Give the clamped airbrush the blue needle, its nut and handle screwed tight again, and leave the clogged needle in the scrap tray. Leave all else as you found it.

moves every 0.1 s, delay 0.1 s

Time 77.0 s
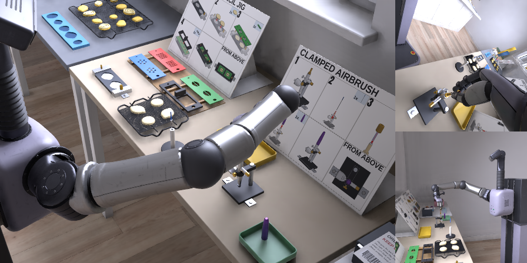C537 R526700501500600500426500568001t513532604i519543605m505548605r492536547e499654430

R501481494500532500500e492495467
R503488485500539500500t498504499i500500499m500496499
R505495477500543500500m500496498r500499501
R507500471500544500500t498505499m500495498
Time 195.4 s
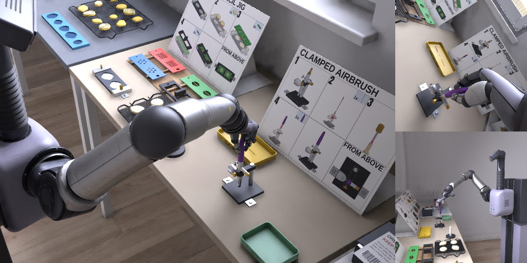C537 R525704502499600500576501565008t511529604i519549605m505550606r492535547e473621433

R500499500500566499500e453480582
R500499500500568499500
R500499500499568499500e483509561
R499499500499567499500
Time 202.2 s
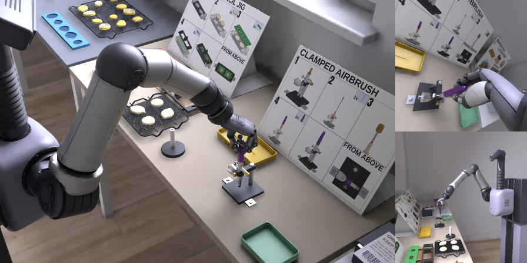C537 R525704501500600500600500491005t509531603i521550605m505546603r492536547e464617454

hold
hold
R499500501
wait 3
R499499501500500500500
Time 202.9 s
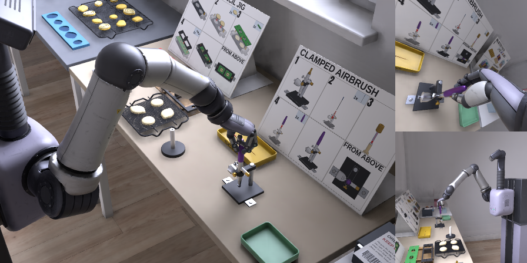C537 R525704501501600500600499491006t512530604i519551605m505546604r492536547e463617454

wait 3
Rt507510496i499492497m499499499
R499500502t502503499i500498499m500499500
R499500503t500499500i500501500m500501500
Rt500498500i499502500m501503500
Rt500497500i499503500m500504500
Rt501496500i500504500m500506500
R499500502500499500500t501490500i500508500m500512501r500499504
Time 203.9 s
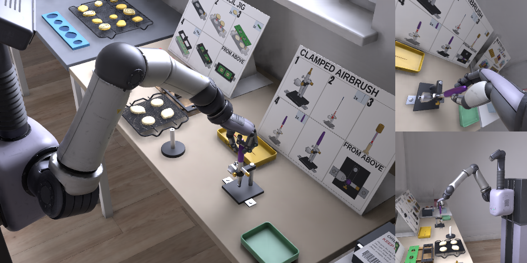C537 R525704501501600500600499491012t511527604i519554605m505549603r492536547e463617454

Rt501492501i501506500m500514502
Rm500508502r500500505
Rm500502501r500499505
hold
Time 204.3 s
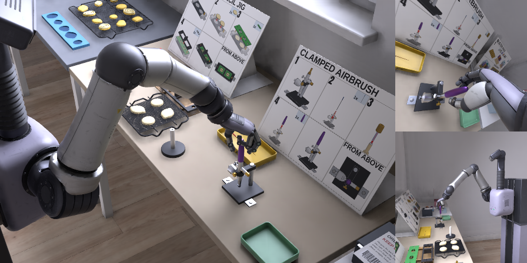C537 R525704502500600500600500492030t512519605i520560605m505562605r492535552e464617454

Rr500499503
hold
hold
R500497500
R499488500
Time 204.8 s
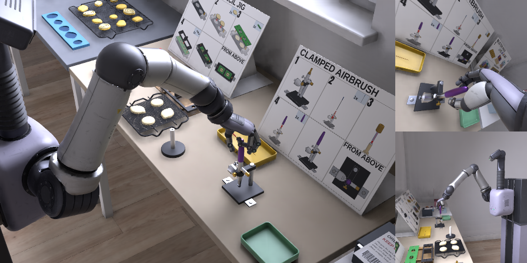C537 R525704502500600500600500492030t512518605i520560605m505561605r492534555e464617454

R499477500t500495500i500505500m500504500
R499467500t500490500i500510500m500510500
R497462499
R491460491500497500500i500506500e491491469
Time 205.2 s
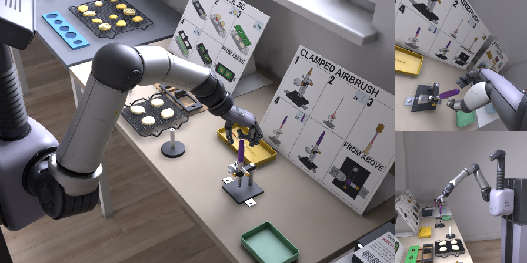C537 R525695501501600500600499492045t512511605i520568605m505569606r492534555e462615449

R484464484500494501500e495494455
R481473479500492501500e519508435
R481482479500492501500e536524429
R484488480500493500500e543535433
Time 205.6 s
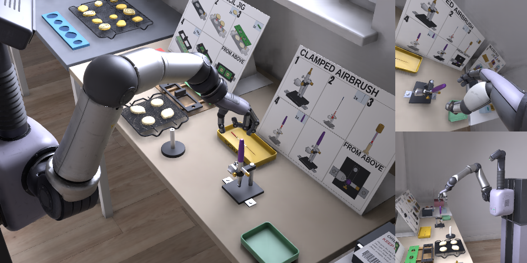C537 R519685495499600500600501500050t512509605i520570606m505571605r492534555e466616430

R485490481500494499500e538539444
R481489479500492499500e534546448
R476487474500490500500e531555447
R476487471500490500500e525556453
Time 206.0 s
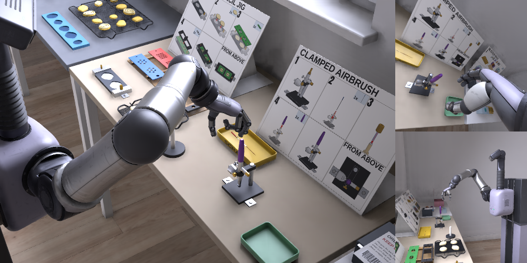C537 R513681488500600500600500509050t512509605i520570606m505571605r492534555e478632410

R480489474500492500500e517547466
R486493483499494500500e510531480
R491496493
hold
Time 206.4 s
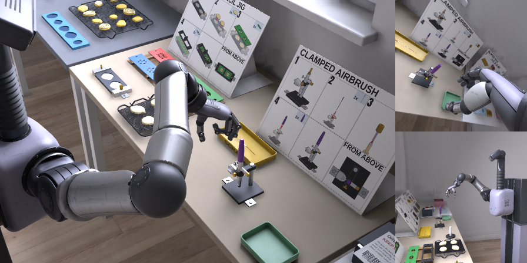C537 R508678481501600500599499517050t512509605i520570606m505571605r492534555e482644401

hold
hold
hold
hold
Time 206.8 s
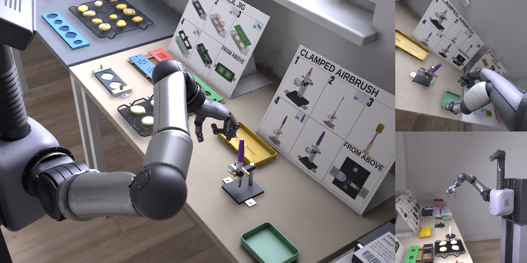C537 R508678481500600500598500517050t512509605i520570606m505571605r492534555e483644401

hold
hold
hold
hold
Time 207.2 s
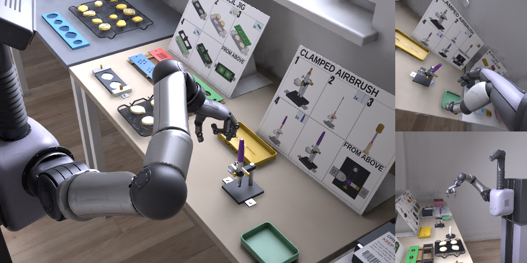C537 R508678481500600500598500517050t512509605i520570606m505571605r492534555e483644401

done
